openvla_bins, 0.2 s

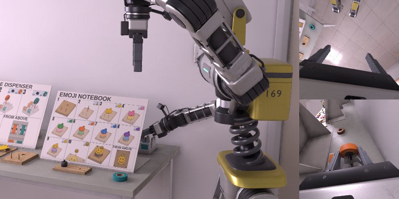R -39 156 2120, -86 36 36, 33 -16 93, 52. L -34 -95 1265, -2 98 20, 6 20 -98, 110. Base. Camera 1400, 2 -98 -20

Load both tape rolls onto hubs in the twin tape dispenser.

128 136 130 128 128 128 98 128 128 128 128 128 128 255 128 128 128
